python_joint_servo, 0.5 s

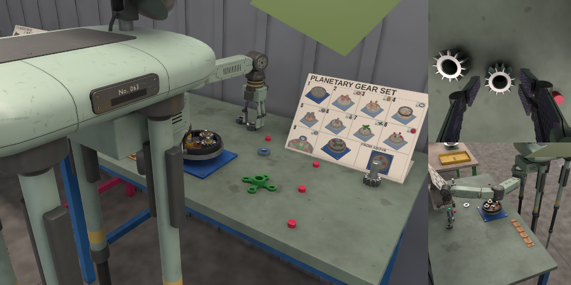R joints -42 99 89 64 82 95 -17, 858 109 38, 0 0 -100, -9 -100 0, 60. Torso joints 620. Base. Camera -328 -575 600, 72 54 -44, 60 -80 1
arm.servo_j([-0.734, 1.732, 1.551, 1.113, 1.434, 1.663, -0.296])
arm.gripper.move(0.060)
torso.move(0.620)
base.move(0.000, 0.000, 0.000)

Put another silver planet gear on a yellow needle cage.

arm.gripper.move(0.036)
